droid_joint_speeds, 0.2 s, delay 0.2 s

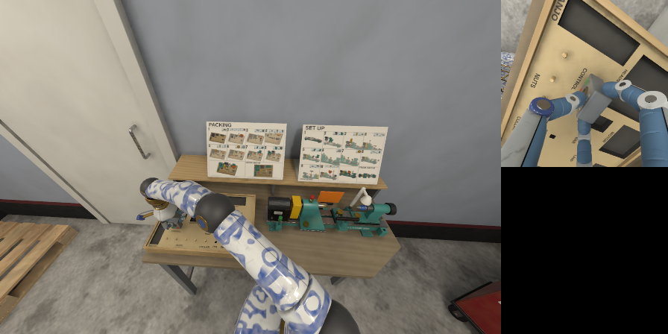R joints -52 65 15 49 -15 65 63, 398 541 104, 2 2 -100, 100 2 2, 31, tips 0 -6 146, 28 16 146, -28 16 146. Torso joints 580. Base. Head 4 42. Camera 23 157 811, 74 5 -67, 7 -100 0

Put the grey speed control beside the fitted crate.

[0.00, 0.00, 0.00, 0.00, 0.00, 0.00, 0.00, 0.69, 0.000, -0.034, 0.000, 0.020, 0.013, 0.000, -0.021, 0.013, 0.000, 0.000, 0.000, 0.000, 0.00, 0.00, 0.00]
